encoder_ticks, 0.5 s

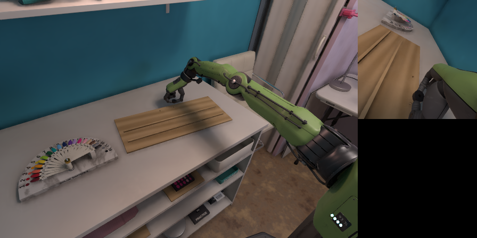R joints -53 98 20 66 104, 306 -774 36, 1 1 -100, 99 -11 1, 9, tips 18 30 106, 18 62 108, 6 44 64, -10 42 57. Torso joints 557. Base. Camera 574 68 659, -26 -73 -64, -95 30 4
1443,3163,2280,2802,3226,9,18,30,106,18,62,108,6,44,64,-10,42,57,557,0,0,2048

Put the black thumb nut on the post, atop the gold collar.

1456,3188,2320,2836,3174,0,18,31,105,19,57,106,6,45,64,-10,41,58,557,0,0,2048
